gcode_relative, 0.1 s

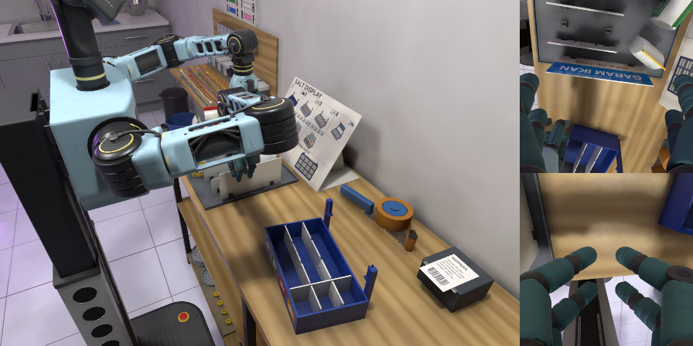R 379 -29 172, 1 -15 -99, 1 -99 15, 15, tips 19 -16 131, 19 16 131, -19 16 131, -19 -16 131. L 463 127 282, 0 0 -100, 99 13 0, 112, tips 19 66 131, 19 -66 131, -19 -66 131, -19 66 131. Base. Camera 60 -817 768, 35 74 -57, 90 -44 -1

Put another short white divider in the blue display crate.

T1 G91 G1 X0.0 Y0.5 Z0.0 A0.0 B0.0 C0.0 S15.8
T2 G91 G1 X0.0 Y0.5 Z-0.1
M100 (base) 0.0 25.3 -0.1
